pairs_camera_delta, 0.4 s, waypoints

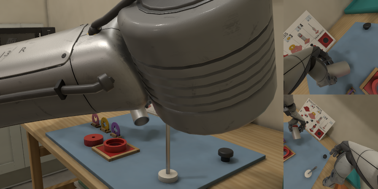R 69 -51 613, 2 98 22, 71 -17 69, 84, tips 10 1 133, 25 101 135, 7 101 135, -11 102 132. L -13 27 961, -13 97 18, -91 -4 -40, 43, tips 14 -21 134, 25 -79 135, 6 -82 135, -11 -81 131. Camera 365, -2 -97 -23

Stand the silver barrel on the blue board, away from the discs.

R: position x=+0 y=+0 z=+0 rotation rx=+0.1 ry=+0.0 rz=+0.0 grip=-1 thumb thumb_x=+0 thumb_y=+0 thumb_z=+0 index index_x=+0 index_y=+0 index_z=+0 middle middle_x=+0 middle_y=+0 middle_z=+0 ring ring_x=+0 ring_y=+0 ring_z=+0 | L: position x=+42 y=+3 z=-29 rotation rx=+25.6 ry=+18.5 rz=+7.5 grip=-15 thumb thumb_x=+0 thumb_y=-21 thumb_z=-5 index index_x=+0 index_y=+10 index_z=-2 middle middle_x=+0 middle_y=+7 middle_z=-2 ring ring_x=+0 ring_y=+4 ring_z=-1
